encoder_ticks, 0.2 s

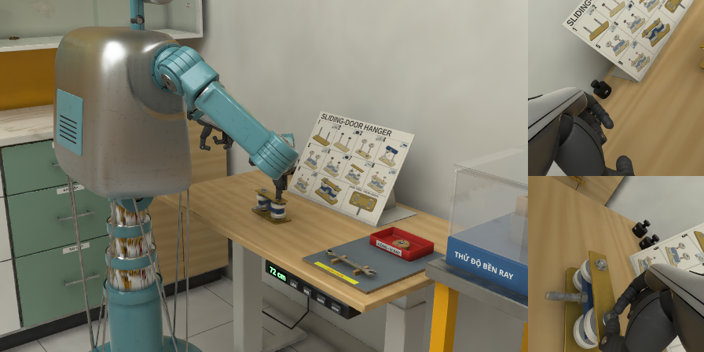R joints 36 47 -60 108 44 -48 8, 428 -156 70, -2 0 -100, 70 72 -1, 2, tips 18 34 106, 18 58 108, 7 44 67. L joints 55 59 -78 125 28 -58 57, 427 194 142, 0 0 -100, -94 34 0, 27, tips 16 -18 106, 17 -76 107, 6 -44 74. Torso joints 324. Base. Camera -743 -1645 749, 57 76 -31, 80 -60 0
2461,2584,1363,3272,2551,1506,2143,2,18,34,106,18,58,108,7,44,67,2673,2718,1161,3469,2372,1383,2692,27,16,-18,106,17,-76,107,6,-44,74,324,0,0,2048

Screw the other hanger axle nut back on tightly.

2342,2515,1453,3343,2247,1343,2501,0,18,34,105,19,55,107,7,44,67,2673,2718,1161,3469,2372,1382,2692,27,16,-18,106,16,-77,108,6,-44,74,323,0,0,2048
